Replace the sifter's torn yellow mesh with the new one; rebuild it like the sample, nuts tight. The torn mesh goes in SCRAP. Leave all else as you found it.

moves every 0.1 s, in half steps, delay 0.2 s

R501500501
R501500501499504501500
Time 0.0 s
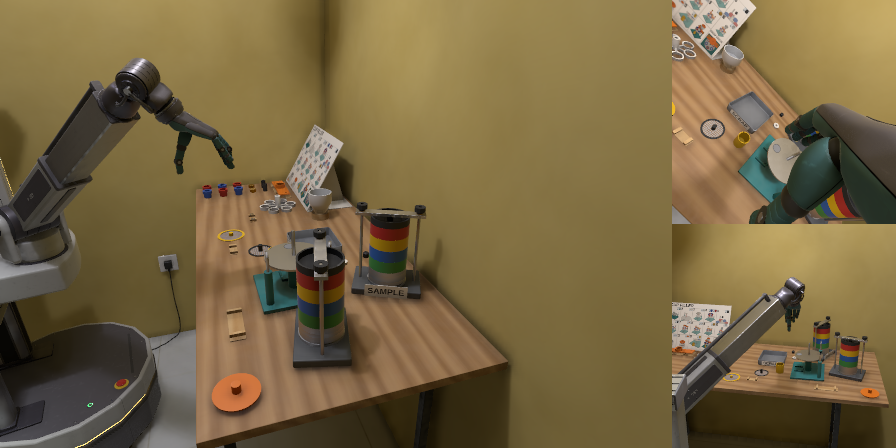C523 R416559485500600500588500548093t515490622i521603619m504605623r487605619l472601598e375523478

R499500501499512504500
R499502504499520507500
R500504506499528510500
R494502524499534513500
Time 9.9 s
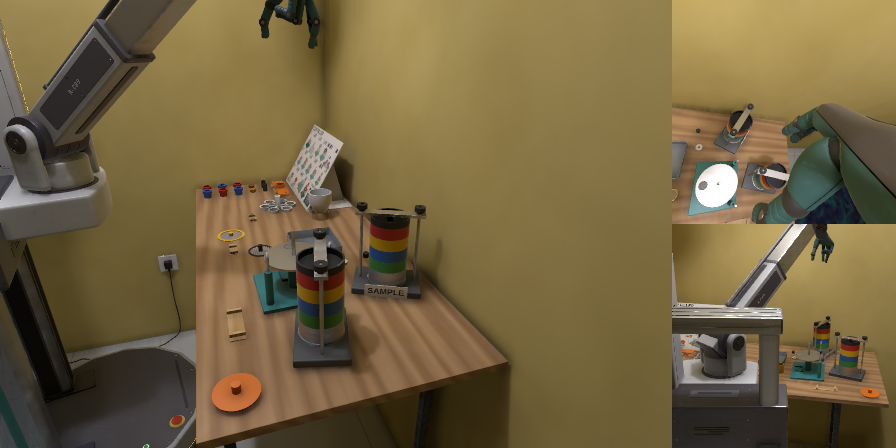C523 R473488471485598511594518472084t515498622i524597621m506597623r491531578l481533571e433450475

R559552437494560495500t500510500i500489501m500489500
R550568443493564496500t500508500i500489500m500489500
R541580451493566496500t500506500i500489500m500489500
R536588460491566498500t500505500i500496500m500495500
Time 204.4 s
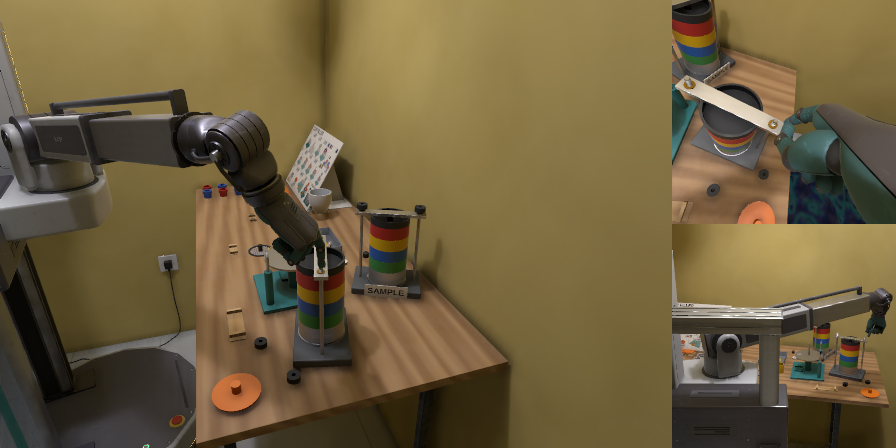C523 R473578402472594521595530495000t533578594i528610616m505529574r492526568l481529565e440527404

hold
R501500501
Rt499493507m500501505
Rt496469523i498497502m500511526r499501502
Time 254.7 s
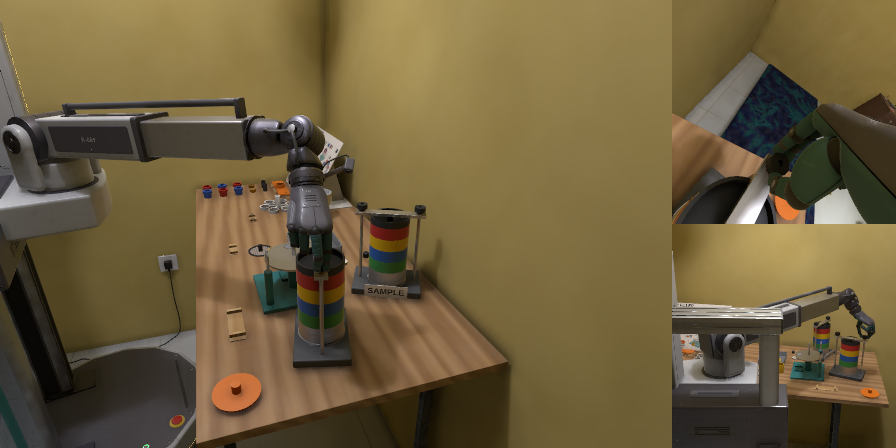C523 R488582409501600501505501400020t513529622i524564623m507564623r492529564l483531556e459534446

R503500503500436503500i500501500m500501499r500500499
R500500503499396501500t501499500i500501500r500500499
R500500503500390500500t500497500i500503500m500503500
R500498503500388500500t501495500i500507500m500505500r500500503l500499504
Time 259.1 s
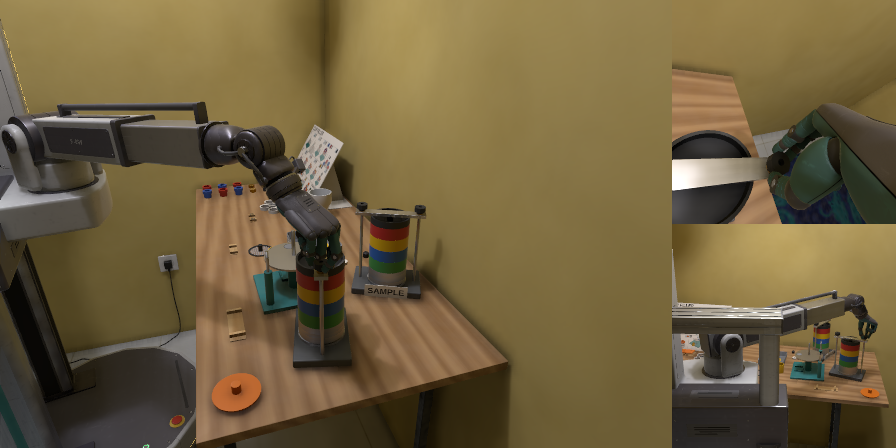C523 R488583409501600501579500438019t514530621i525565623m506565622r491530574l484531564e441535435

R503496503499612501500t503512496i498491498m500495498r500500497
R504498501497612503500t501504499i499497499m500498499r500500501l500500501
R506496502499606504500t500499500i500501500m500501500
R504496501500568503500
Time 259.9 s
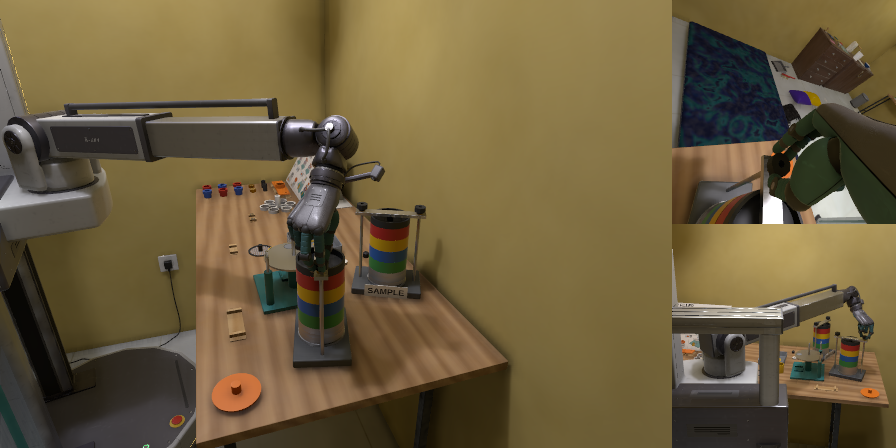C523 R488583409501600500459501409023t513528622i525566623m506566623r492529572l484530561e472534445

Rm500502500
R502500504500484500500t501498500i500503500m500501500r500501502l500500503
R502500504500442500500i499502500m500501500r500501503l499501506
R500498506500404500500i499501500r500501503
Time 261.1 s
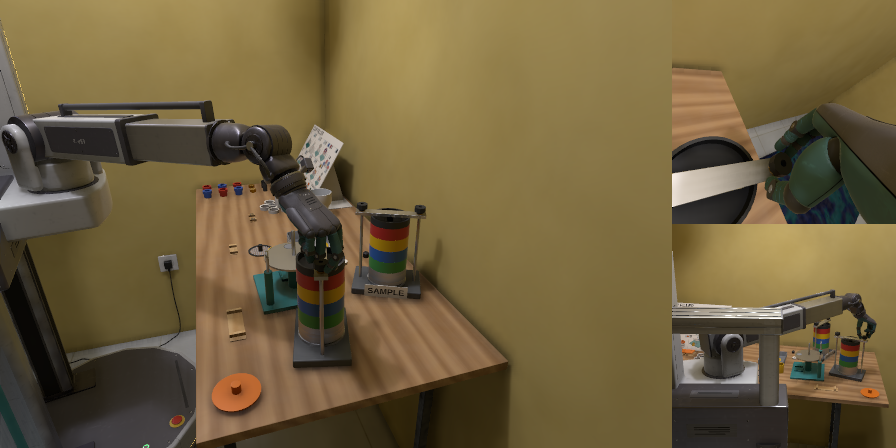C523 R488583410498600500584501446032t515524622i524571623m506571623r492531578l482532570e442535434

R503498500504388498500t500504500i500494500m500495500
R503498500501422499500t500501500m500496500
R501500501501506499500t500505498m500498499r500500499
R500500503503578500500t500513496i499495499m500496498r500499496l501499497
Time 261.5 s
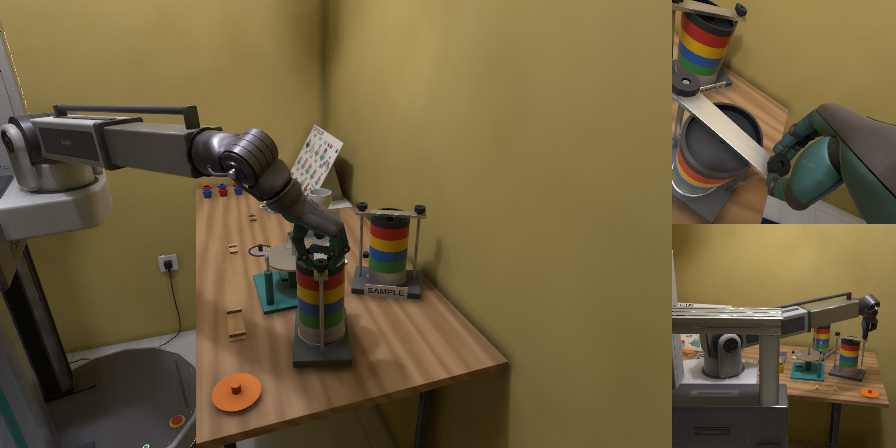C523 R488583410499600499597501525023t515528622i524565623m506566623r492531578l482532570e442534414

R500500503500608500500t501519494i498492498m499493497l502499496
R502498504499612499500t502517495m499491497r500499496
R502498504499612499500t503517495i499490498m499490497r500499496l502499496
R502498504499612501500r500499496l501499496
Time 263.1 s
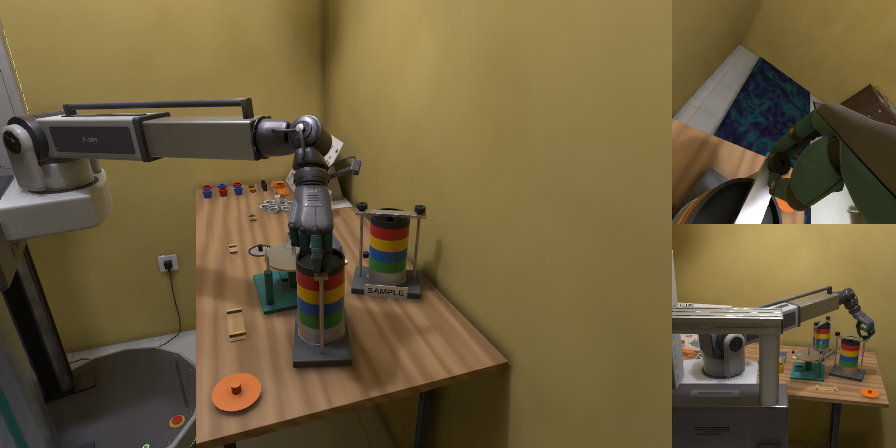C523 R488583410499600501517501401024t513528621i525566623m506568623r492530572l484530562e457535446

R501498499501388499500i499503500m500503500l499502505
R501498499501388499500t501504500i499496500m500496500r499501504l499503507
R501498499501390499500t501505500i500493500m500492500
R501498499503390497500i500494500m500495500
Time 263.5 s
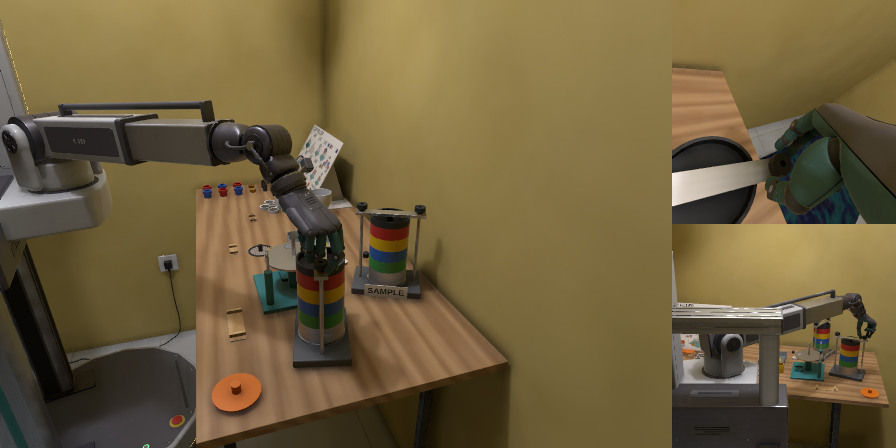C523 R488583410498600500584501446034t514524622i524572623m506574623r491530575l483530565e442535434

R503500500504388498500t500504500i500495500m500495500
R503500500503420500500t500501500i500499500m500499500
R501500501501506499500t500508498i499497499m500496499r500500497l500500499
R500500503501578499500t500515495i499494498m500494497r500499496l501499496
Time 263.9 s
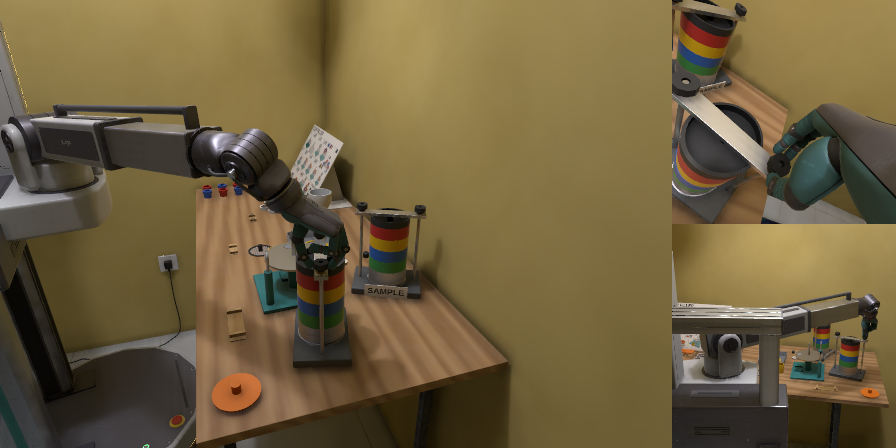C523 R488583410499600499597501525023t515528622i524565623m506567623r491531578l482532570e442535414

R500498506500606500500t501518494i499493498m500492497
R503498505500612500500i499491498m500491497r500499496l502499496
R503498505500612500500t504516495r500499496l502500496
R503498505499612499500r500499496l501500496
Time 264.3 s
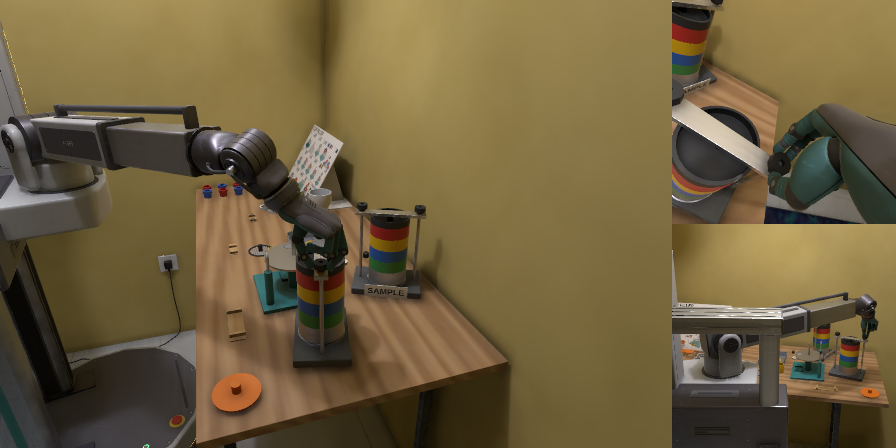C523 R488583410499600500599501490020t514530621i524565623m506566622r491530576l483531567e439535422

R504498504497612500500m500490496r500499496l501499496
R504498504499612501500i498491498r500499496l500499496
R504498504499612501500t505515495r500499496
R504498504499614501500t503509497i499495499m500494498r500500498l500500499
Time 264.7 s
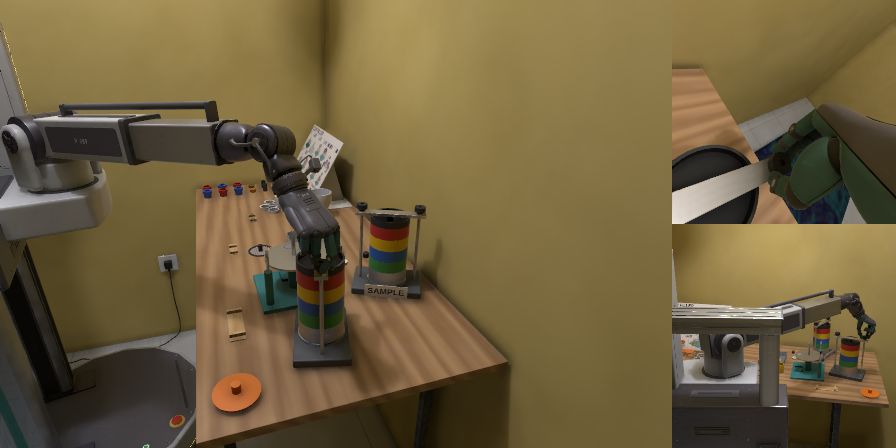C523 R488583410500600501560501420019t514530621i524564623m506566623r491529572l484531562e446535440

R504496504499614501500t500502500i500499500m500499500r500500501l500501502
R504496504497596503500t499500500i501500500m500501500r500501502
R504498504497552503500t500499500i500501500
Rm500500499
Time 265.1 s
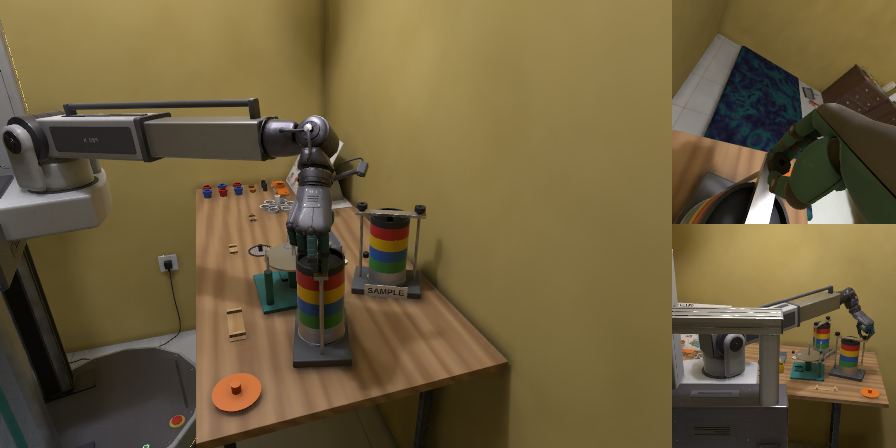C523 R488583410501600501481501402021t514530621i524565623m506566623r491529569l483530559e466535446

R500498503t501498500i499501500
R500498503501502501500t500496500i500503500m500502500
Ri500504500m500503500
hold
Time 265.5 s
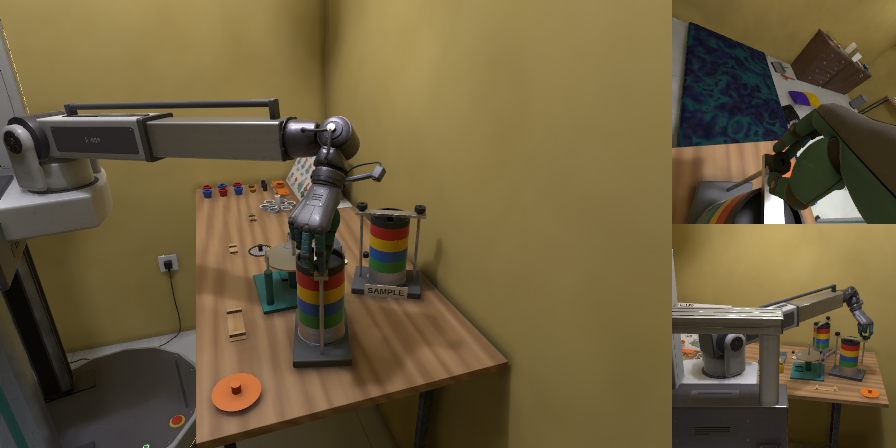C523 R489583410500600500459500409024t514529622i525567623m506569623r491530571l483531561e473535445

R501500501500482500500i500501500m500501500r500500501l500500502
R501500501500440500500t501499500i499500500r500501503
R499498501500404500500l499501504
R497498503500390500500r500501503l499501507
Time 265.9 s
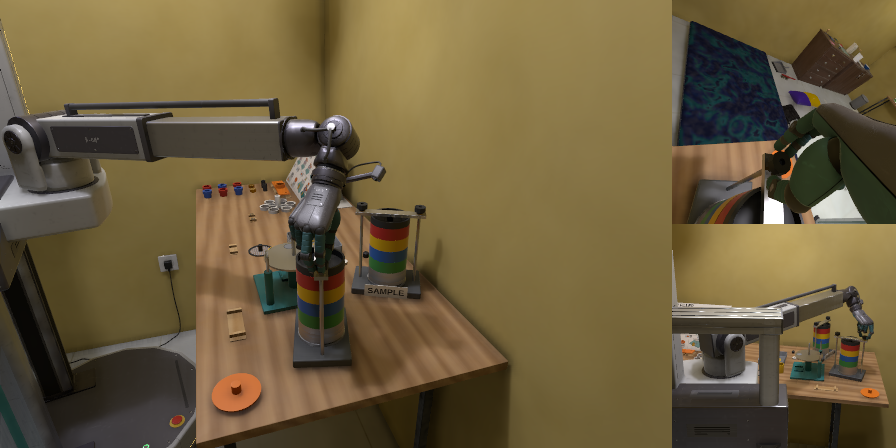C523 R489583410500600500463500407031t514525622i525571623m507571623r491530571l483531561e472535445

R499498501500388500500r500501504
R499498501500388497500r500501503
R500498500500390497500l500501503
R500498500501390499500i500501500
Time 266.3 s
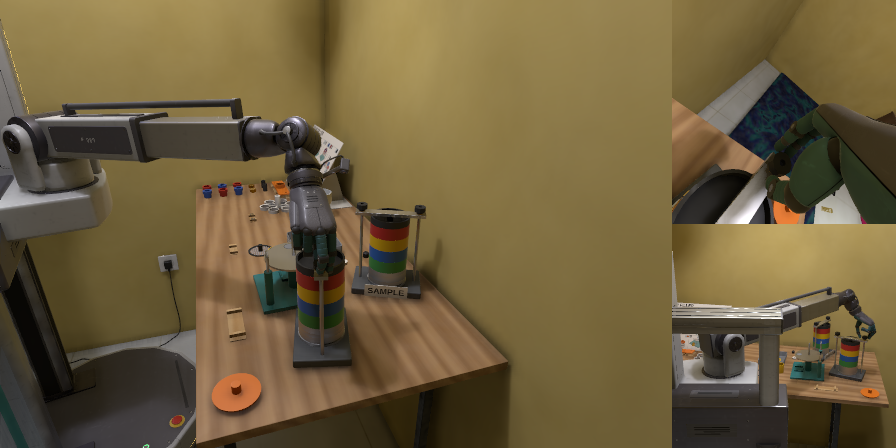C523 R488583410498600501537501407031t514525622i524570623m507571623r491531576l482532567e452535444

R500498500501388499500t501502501i500496500m500497500
R501498499501388499500t501504501i500494500m500494500
R501500499501388499500t500504500i500494500l500500501
R503500500503388497500t500505500i500495500m500494500
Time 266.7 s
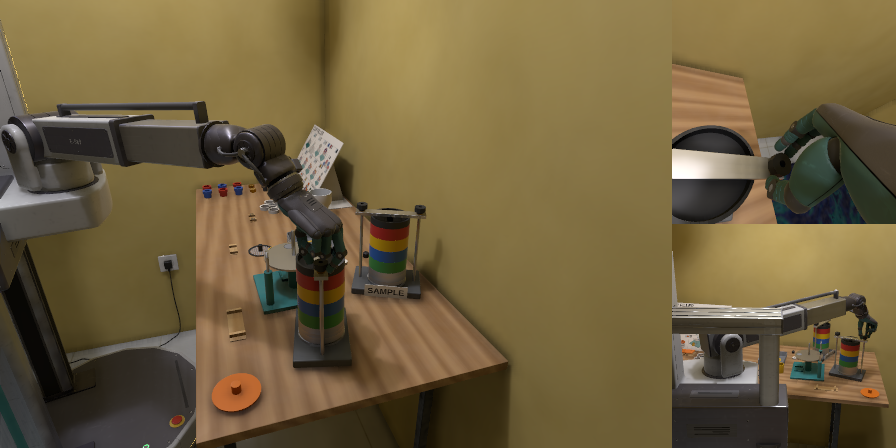C523 R488583410498600500594502465030t515525622i524570623m507571623r491532578l482533570e440535429

R501498501504422498500t500504498m500498499
R501498501503508500500t500512497i499494499m500496498r500499497l501499498
R501500501500580500500t500518494i499491498m499493497r500499496l501499496
R500498503500606500500t501519493m499492497r500499496l502499496
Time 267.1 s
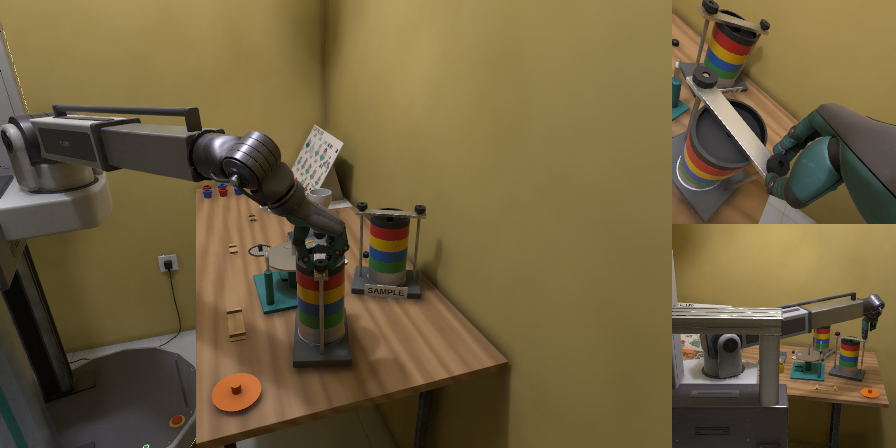C523 R488583410500600499593500537022t516527623i524565623m507565623r491532578l482532570e444535411

R502498504499610499500t502519494i498490498m499490497r500499496l502499496
R502498504499610499500t503518494r500499496l502500496
R502498504497610500500r500499496l501499496
R503498503497612500500m500490496r500499496l501499496
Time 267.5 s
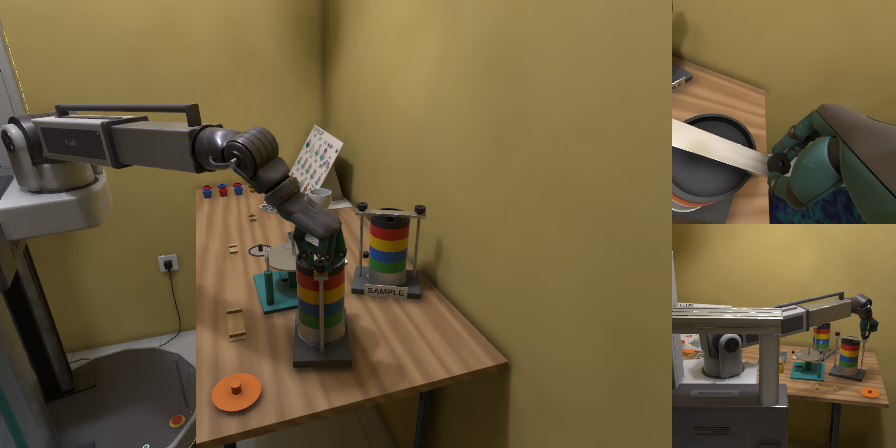C523 R488583410499600501595501469019t514530622i524564623m506565623r492531574l483531566e440535427

R503498503497612500500t503516495m500491497r500499496l500499496
R502498504499612501500t503515495i499491498m500492497r500499496
R502498504499612501500t502509497i499495499m500495498r500500498l500500499
R503498503499612501500t501502500i500499500m500499500r500500502l500500502
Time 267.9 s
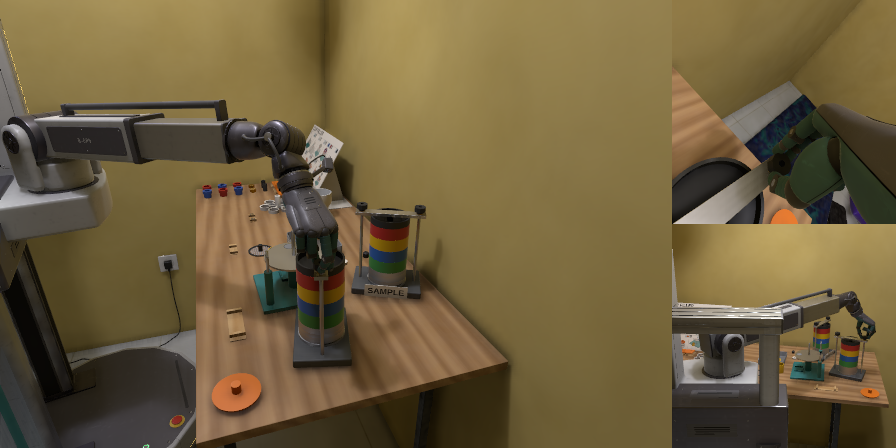C523 R488583410501600501542500409019t514530622i524563623m506565623r492529570l484530560e450535443

R502498504499578504500t500499500i499501500m500501500
R502498504499494504500
R502498504500422503500t501499499i499501500m500500499
R499498504501392501500t500499500i500501500m500500499
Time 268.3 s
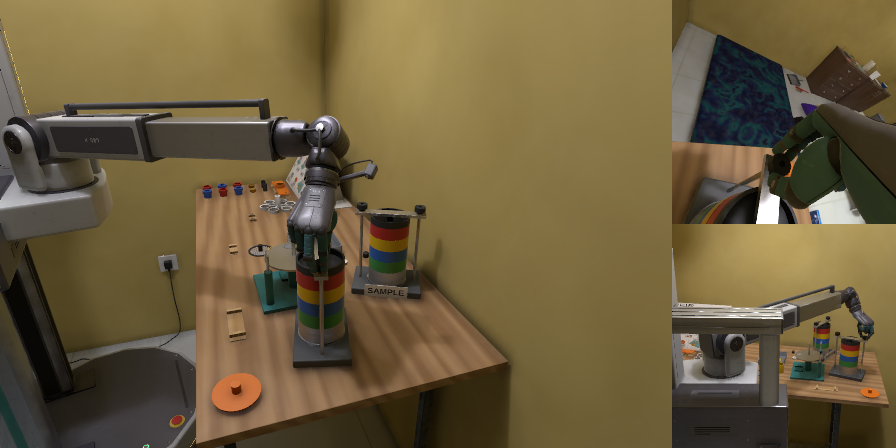C523 R488583410501600500470500405022t513529622i524564623m506567624r492529570l483530560e469535446

R499500504501388501500t500496500i500504500m500504500
R499500501500388500500t500495500i500507499m500506500r500501502l500501504
R500498500501388499500t501496500i500506499m501506500r500501503l500501505
R500498500501388499500t501499500i500503499m501502500
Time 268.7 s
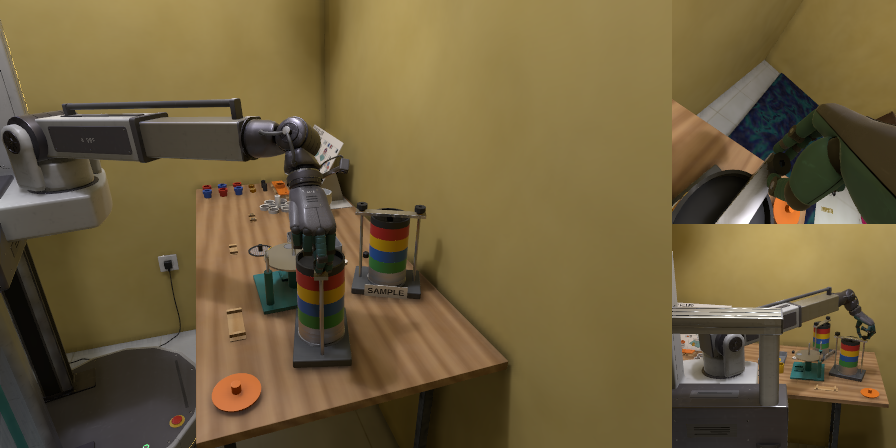C523 R488583410499600501537501407026t514527622i524567623m505569623r492529571l483530561e452535444

R501498499501388499500t501505500i500495500m501495500r499502505l499502507
R501500499501388499500i500493500m500492500
R501500499501388499500t500505500i500493500m500494500
R503498500503388500500t500504500m500494500
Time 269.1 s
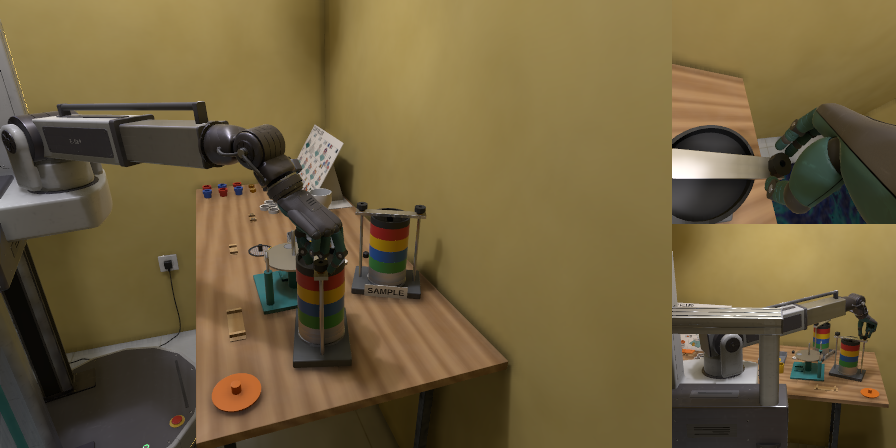C523 R488583410498600500593501464032t515525622i524571623m506572623r492530575l483531566e440535429

R504498501504422498500t500501499i500499500m500499499
R501500501503504497500t500508497i500498499m500496498r500499498l500500499
R500500503500576500500t500516494i499494498m500494497r500499496l501499496
R502498504500606500500t501518494i499492498m499491497l502499496
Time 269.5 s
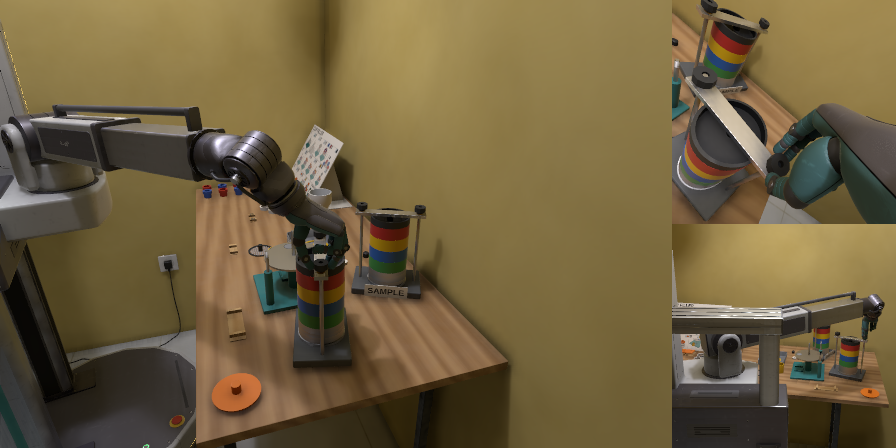C523 R488583410500600499593501536023t516527622i524565623m506565623r491532578l482532570e444535411

R502498504500612500500t503516495r500499496l502500496
R502498504499612499500r500499496l502500496
R504498504497612500500r500499496l501499496
R504498504497612500500r500499496l501499496
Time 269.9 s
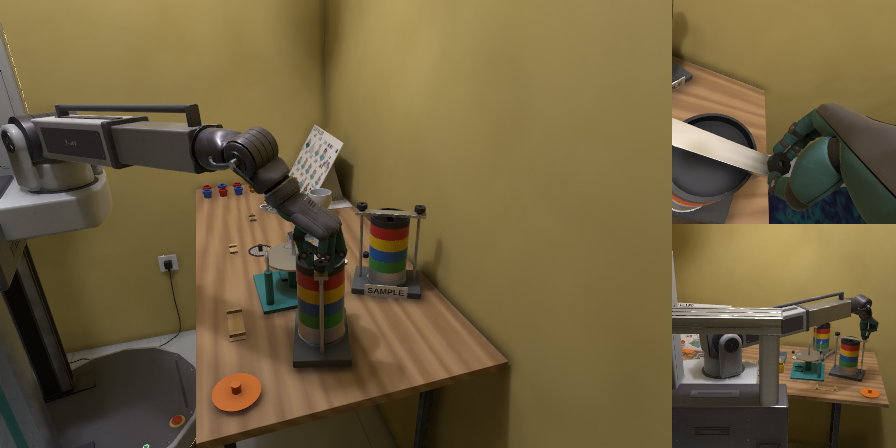C523 R488583410499600501595501469020t514530621i524565622m506566623r491531575l483531566e439535427

R504498504497612500500r500499496l500499496
R504498504499610501500
R504498504499612501500t502509497i499495499m500494498l500500499
R503498503499612501500t500501500i500499500m500499500r500500501l500500502
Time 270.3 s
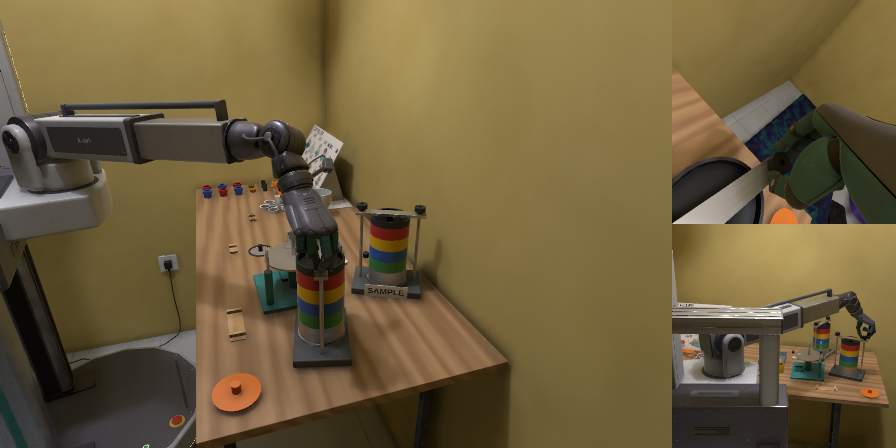C523 R488583410500600501542501409020t515530621i524565622m505565623r491530571l484530560e450535443

R503498503499596501500t500499500i500501500m500501500r500501502
R504498504499554504500
Rt501499500i500501500
R500498503t501499500i500501500m500500499
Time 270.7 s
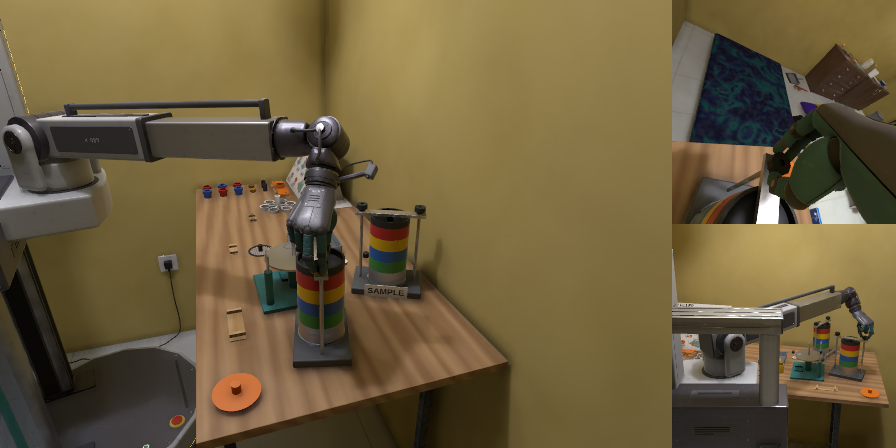C523 R488583410502600500466500406022t514529622i524566623m505567623r491529571l483530560e470535446

R500498503t500497500i500503500m500502499
Rt500497500
R501500501500498500500
R500500503501466499500t500498500m500501500r500500502l500500503
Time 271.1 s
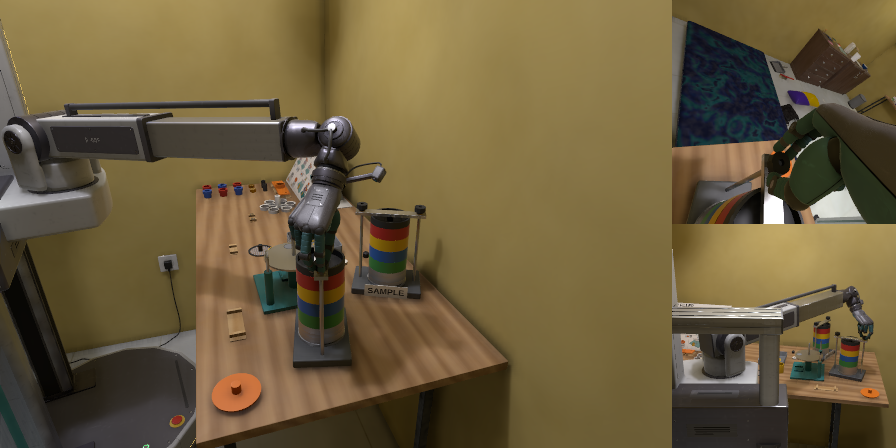C523 R488583410500600500459500409025t515528621i524568623m505568623r491530572l483530561e473535445

R499500501501424499500t500498500r500501503l499501505
R497498503500398500500l499501505
R497498503500388500500m501501500r500501503l499501505
R499498501500388500500i499501500l500501505
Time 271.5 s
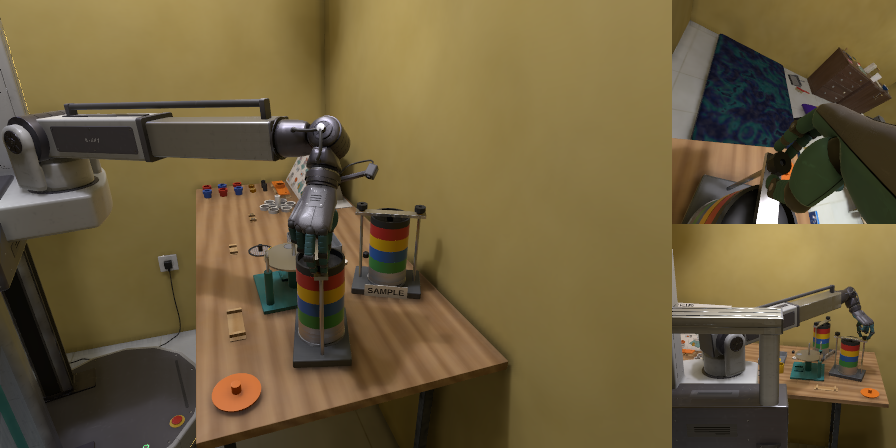C523 R489583410500600501484501401030t515525621i524570623m505570622r491530574l483530563e466535446

R499498501500388497500r500500502l500501502
R500498500500388497500l500501502
R499498499500388497500i500501500r500500501l500501502
R501498499501388499500t500503500i500497500m500497500
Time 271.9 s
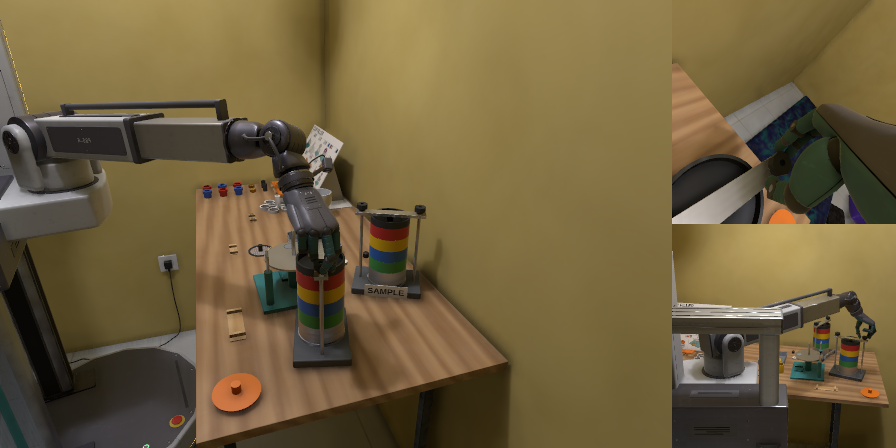C523 R488583410499600501562501422031t515524621i524570623m506571622r491531577l482531568e446535440

R501498499501388499500t500504500m500496500
R501500499501388499500
R503500500503390497500t500503500i500496500m500496500
R503498500504454498500t500503500m500496500
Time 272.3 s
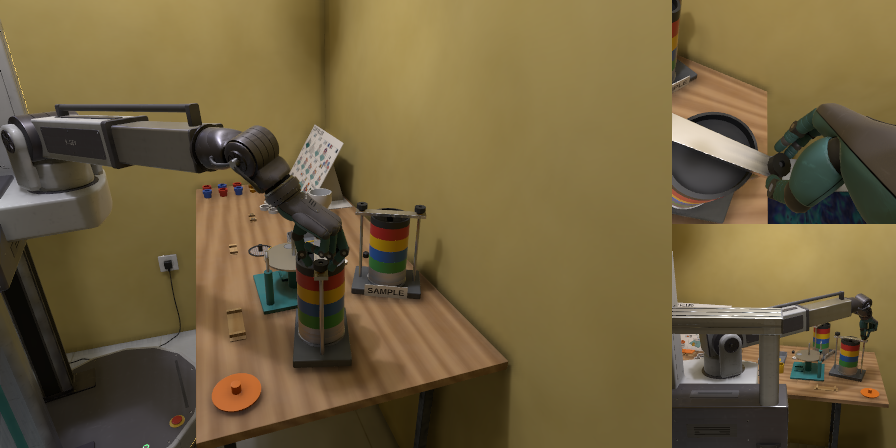C523 R488583410499600499600501493027t515526621i523569623m506569622r491531578l482532570e440535422

R501498501503542500500t500499500i500496500m500496500
R499500504500596500500t501504499i500499500m500499500r500500499
R500500506497610500500t502510497i500497499m500497498r500499496l501500498
R502498504497612500500t502516495i499494498m499493497l501499496
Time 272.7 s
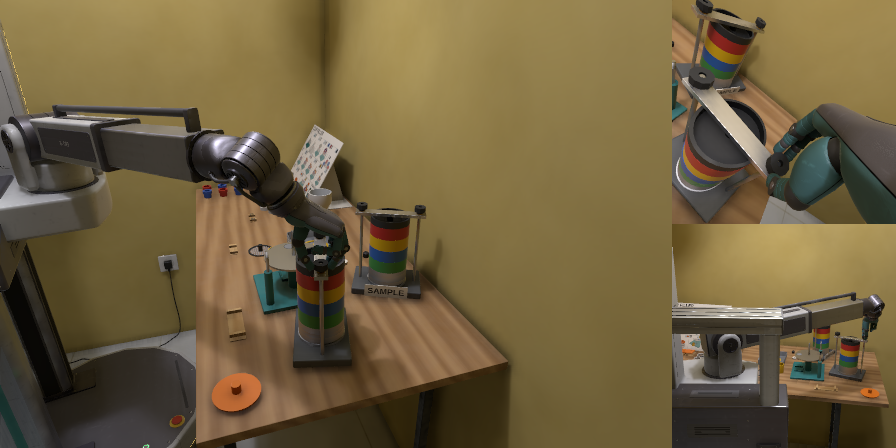C523 R488583409499600501598500522023t514527622i524566623m506565623r491531579l482532570e442535414

R502498504499612499500t502516495i499492498m499491496r500499496
R502498504499612499500i499491498m499490497r500499496l501499496
R503496503497612500500r500499496l501500496
R503496503497612503500i498491498r500499496
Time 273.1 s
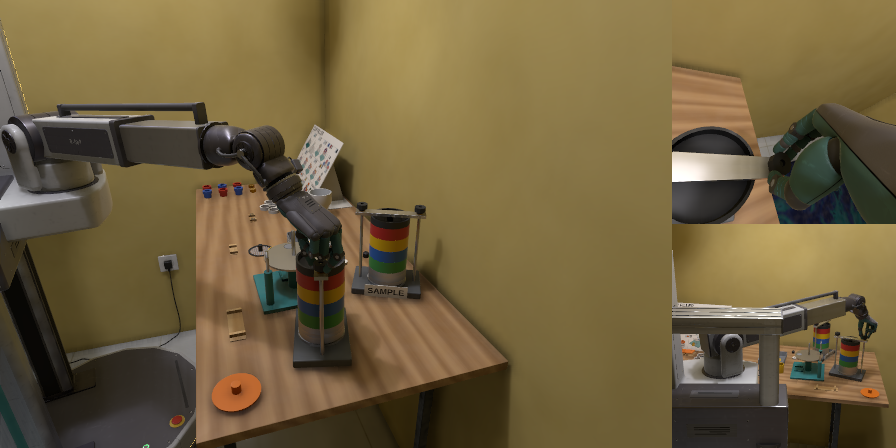C523 R488583410500600501582501443020t515531621i524565622m506567623r491531575l483531566e441535434

R503498503497612503500t501513496i498492498m500491497l501500497
R503498503497612500500t501506498i499497499m500496498r500500499l501500500
R503496503499610501500t500500499i501500500m500501500r500501502l500500502
R500496503499546501500t500499500i501501500
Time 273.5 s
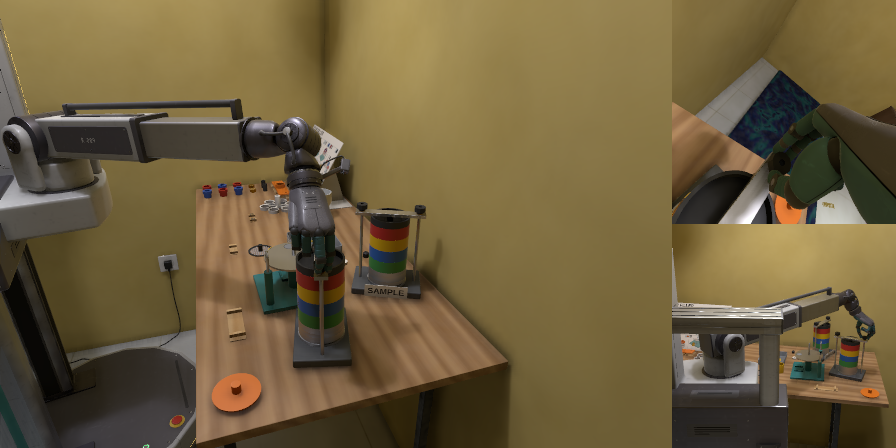C523 R488583410500600501514501401019t515531621i524565623m506566623r492530571l483531562e457535445

R500498503497458503500m500501500
R497498503500406503500t500499500i500501500
R500498503501390501500t500498500i500502500m500502500
R501498501500388500500t500497500i499503500m500503500
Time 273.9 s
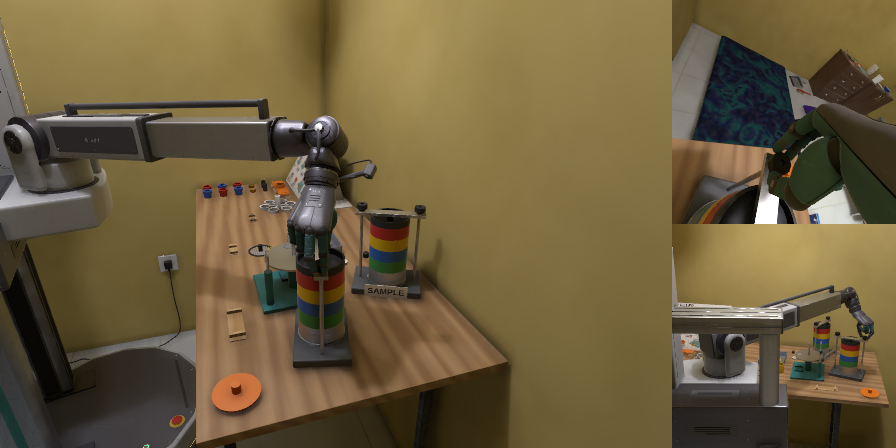C523 R488583410500600500485500401023t515529621i525566623m505568623r492530573l483531564e465535446

R501500501500388497500
R500500500501388499500i500501500m500501500l500500501
R499498499501388499500t500499501i499501500m501499500r500501504l499501507
R501498499501388499500t500503501i500497500m501495500
